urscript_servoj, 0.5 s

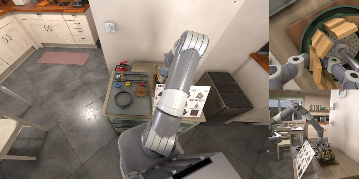R joints 43 47 9 93 -24 43 16, 551 -366 119, 5 -5 -100, 59 -81 7, 10, tips 0 -18 175, 30 99 175, 0 14 177, -30 99 175. Torso joints 828. Base. Camera 8 132 907, 55 -20 -81, -34 -94 0
servoj([0.7539, 0.8243, 0.1646, 1.6229, -0.4178, 0.7472, 0.2800])
rq_move(239)
set_thumb([0.000, -0.018, 0.175])
set_index([0.030, 0.099, 0.175])
set_middle([0.000, 0.014, 0.177])
set_ring([-0.030, 0.099, 0.175])
set_torso([0.828])
set_base([0.000, 0.000, 0.0000])

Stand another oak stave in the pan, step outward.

servoj([0.7511, 0.8394, 0.1608, 1.6212, -0.4155, 0.7301, 0.2871])
rq_move(255)
set_thumb([0.000, -0.001, 0.168])
set_middle([0.000, -0.012, 0.164])
set_base([0.000, 0.000, -0.0004])
